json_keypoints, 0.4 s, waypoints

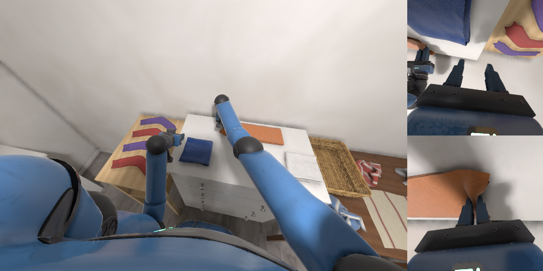R 718 -6 406, 18 -19 -96, 3 98 -19, 12. L 512 238 500, 75 0 -67, -1 100 0, 48. Base. Head 11 52. Camera 103 15 1059, 61 12 -78, 20 -98 0
{"right": {"points": [696.9, 17.2, 521.5, 717.7, -21.6, 408.7, 718.7, 9.5, 402.7]}, "left": {"points": [422.0, 237.9, 579.8, 511.4, 272.3, 499.8, 511.7, 203.9, 500.1]}, "base": [0.0, 0.0, 0.000], "head": [0.200, 0.900]}

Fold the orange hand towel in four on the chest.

{"right": {"points": [696.3, 14.7, 517.5, 716.9, -22.3, 404.5, 717.7, 1.7, 399.5]}, "left": {"points": [422.7, 237.7, 579.7, 512.0, 272.1, 499.7, 512.4, 203.7, 499.9]}, "base": [0.0, -0.2, 0.000]}
